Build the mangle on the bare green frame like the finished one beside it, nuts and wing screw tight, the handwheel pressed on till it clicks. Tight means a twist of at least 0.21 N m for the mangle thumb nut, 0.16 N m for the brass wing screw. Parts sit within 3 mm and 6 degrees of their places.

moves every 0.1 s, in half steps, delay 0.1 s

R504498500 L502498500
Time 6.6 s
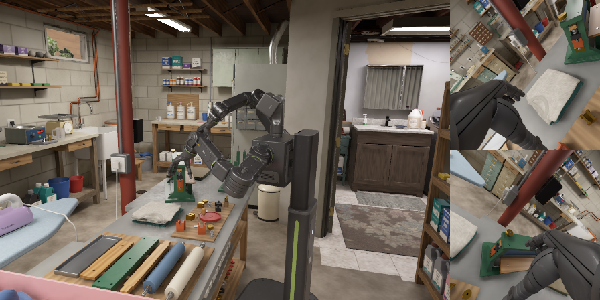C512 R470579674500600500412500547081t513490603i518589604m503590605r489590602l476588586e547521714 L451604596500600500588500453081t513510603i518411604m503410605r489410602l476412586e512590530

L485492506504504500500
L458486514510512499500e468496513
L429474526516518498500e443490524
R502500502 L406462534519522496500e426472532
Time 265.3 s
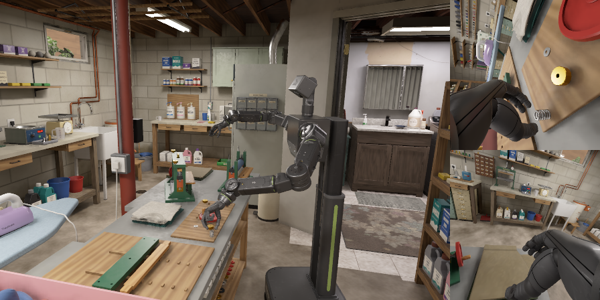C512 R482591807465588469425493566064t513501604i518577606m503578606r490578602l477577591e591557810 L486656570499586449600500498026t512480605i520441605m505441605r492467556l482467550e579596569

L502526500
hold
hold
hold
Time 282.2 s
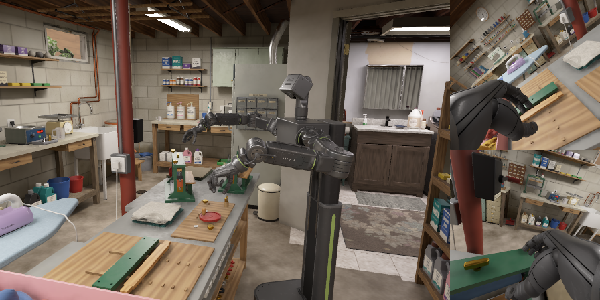C512 R441591736471588463414493551064t513501604i518577606m503578606r490578602l477577591e548557760 L495593509484598509598517487023t513478604i520443606m506443605r492466555l482467550e598566510

B519533523
B513523516
B507511508
L503494510 B504505504
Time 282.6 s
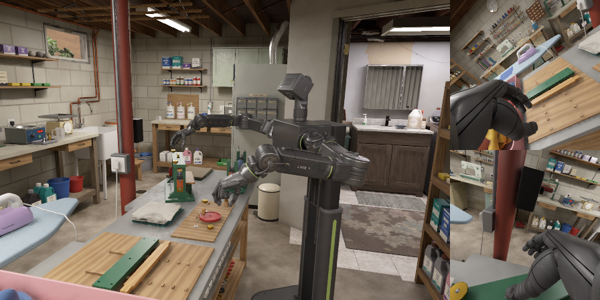C512 R429590706474589462411493544064t513501604i518577606m503578606r490578602l477577591e534557739 L500594484484598509598517494023t513478604i520443606m506443605r492466555l482467550e602566493

B508510507
B515521515
B523532522
B529541528
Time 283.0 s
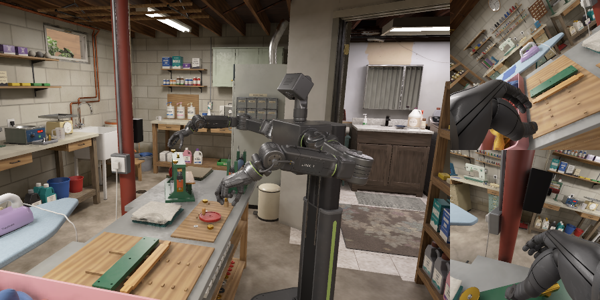C512 R425591700475588459410493542064t513501604i518577606m503578606r490578602l477577591e529557731 L502591479483598506598517496023t513478604i520443606m506443605r492466555l482467550e603566487

B533547533
B534551535
B535552536
B534550535
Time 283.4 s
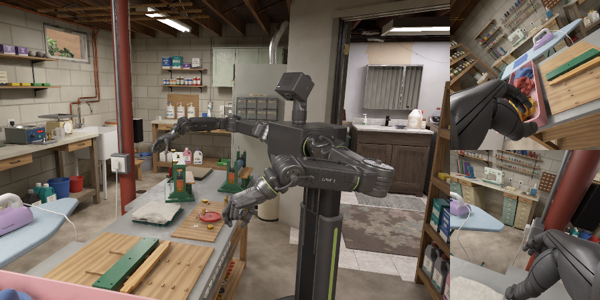C512 R411591656479589459406493533064t513501604i518577606m503578606r490578602l477577591e511557700 L508594444483598506598517506023t513478604i520443606m506443605r492466555l482467550e609566465

B532545532
B527540528
B522532523
B516522516
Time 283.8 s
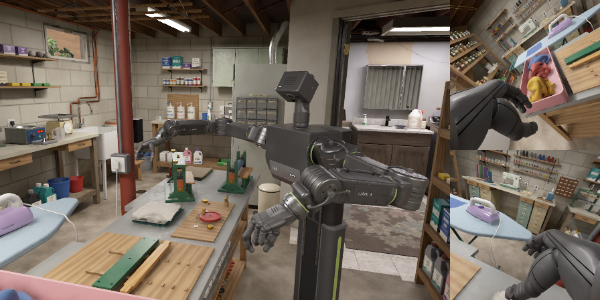C512 R402591613483589457403493524064t513501604i518577606m503578606r490578602l477577591e497557668 L519594412482598505597517516023t513478604i520443606m506443605r492466555l482467550e617566443

B508511508
hold
hold
hold
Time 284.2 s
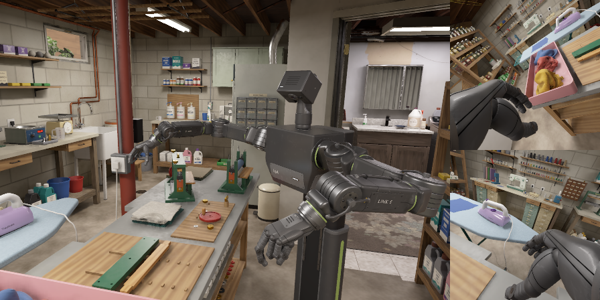C512 R400591600484588456402493521064t513501604i518577606m503578606r490578602l477577591e494557658 L524593403482598504597517519023t513478604i520443606m506443605r492466555l482467550e621566437

hold
hold
hold
hold
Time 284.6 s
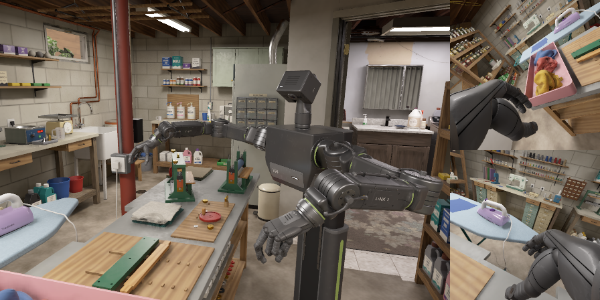C512 R400591601484588456402493521064t513501604i518577606m503578606r490578602l477577591e493557658 L523593404482598504597517518023t513478604i520443606m506443605r492466555l482467550e620566437

hold
hold
hold
hold
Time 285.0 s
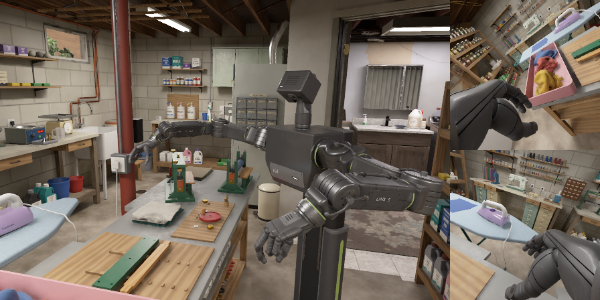C512 R400591601484588456402493521064t513501604i518577606m503578606r490578602l477577591e493557658 L523593404482598504597517518023t513478604i520443606m506443605r492466555l482467550e620566437

hold
hold
R494514477497492490500t500504500i500499499m500497499r500496500l500497501
R485530450494484479500t500506500i500494499m500492499r500495500l500495501
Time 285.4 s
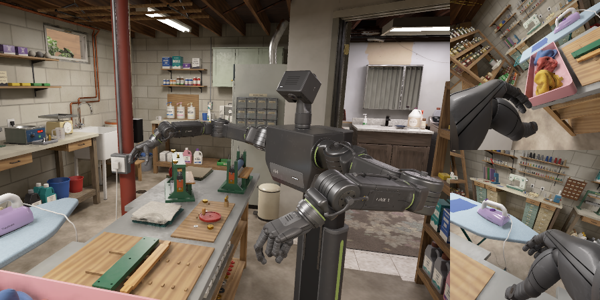C512 R400591601484588456402493521064t513501604i518577606m503578606r490578602l477577591e493557658 L523593404482598504597517518023t513478604i520443606m506443605r492466555l482467550e620566437

R477548417493478471500t500506500i500492500m500495500r500495500l499495500
R473558394494476465500t500505500m500495500r500495500
R479564379498476464500t500501500i500499500m500499500r500495500
R488566370500478466500t500506500i499498500m500498500
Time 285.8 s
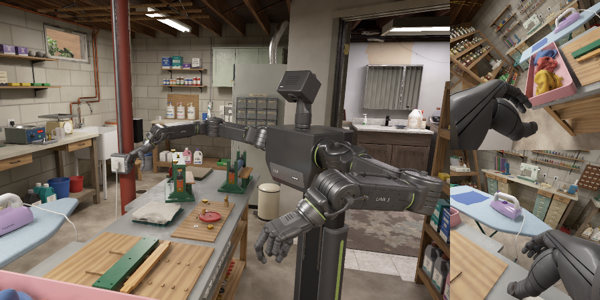C512 R397597590502588453401508511051t513507604i518570606m503572605r490572602l477570592e485555648 L523593404482598504597517519023t513478604i520443606m506443605r492466555l482467550e620566437

R497566365503484468500t500502500m500498500
R505566364507488473500t500505500i500497500m500499500
R515566363511492477500t501511499i500494499m500496500
R523566364514494483500t500500501i500501500m500499500
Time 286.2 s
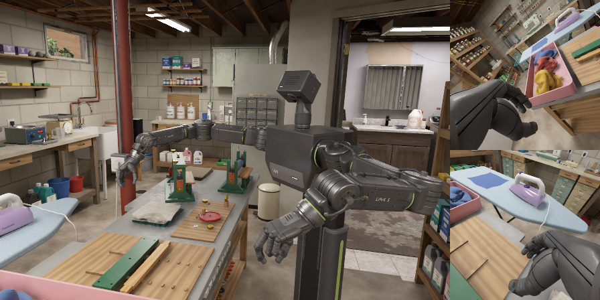C512 R396608569523586455404526500046t513511604i517568605m503570605r490569602l476571591e473556628 L523593404482598504597517518023t513478604i520443606m506443605r492466555l482467550e620566437

R533566365519498488500t500497500i500502500m500499500e478514371
R541564368523502494500
R550564373524504501500
R558564376526506505500
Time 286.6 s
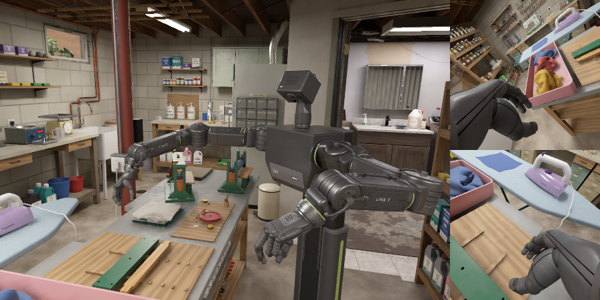C512 R400620547532588464406535501044t513511605i517568605m503568605r490569602l476571591e469559607 L523593404482598504597517519023t513478604i520443606m506443605r492466555l482467550e620566437

R567566381527508511500
R575568385531510515500
R584570392532512522500
R591570399531514526500e528522388 Le496502500
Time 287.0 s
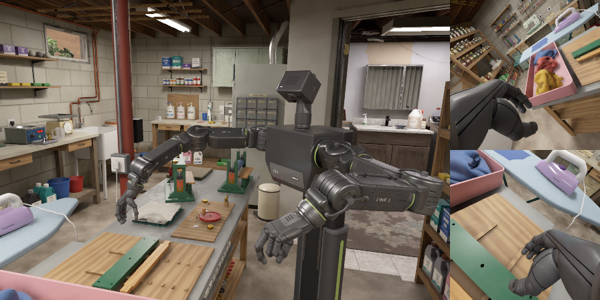C512 R410631528527593477405530510045t513511604i518568605m503568605r490569602l476571591e470560590 L523593403482598504597517519023t513478604i520443606m506443605r492466555l482467550e620566437

R592568411529512529500e531540401
R591564425527512531500e534554411
R579554442521510528500e534550427
R565544459517508526500
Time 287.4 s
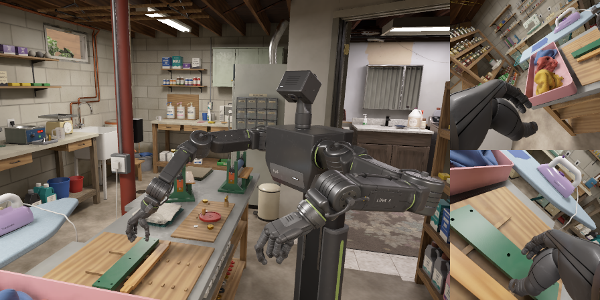C512 R424642513512599493403513521045t513511604i518568605m503568605r490569602l476571591e474565574 L524593403482598504597517519023t513478604i520443606m506443605r492466555l482467550e620566437

R541528476
hold
hold
R504500502
